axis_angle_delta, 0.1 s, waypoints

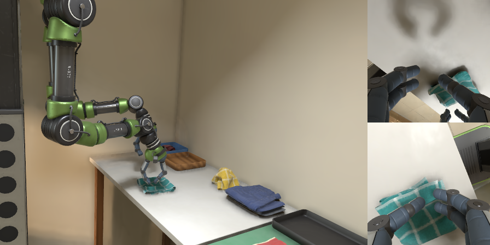R 419 -108 855, -7 1 -100, -96 27 8, 12, tips 0 -14 143, 12 15 145, -12 15 145. L 451 95 911, -10 -14 -99, 81 -59 0, 28, tips 0 23 145, 12 -22 146, -12 -22 146. Base. Camera -37 -1337 1376, 42 89 -20, 91 -42 6

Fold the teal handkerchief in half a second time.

right position: -1.4 -1.1 -1.0; rotation: -0.07 -0.48 -0.88 5.7; gripper: 1.4; thumb: 0.0 -0.2 0.2; index: 0.0 0.1 0.1; middle: 0.0 0.0 -0.1
left position: 0.0 0.0 0.0; rotation: -0.03 -0.65 -0.76 0.4; gripper: 2.8; thumb: 0.0 0.0 0.0; index: 0.0 0.0 0.0; middle: 0.0 0.0 0.0
base: 0.0 0.0 0.0
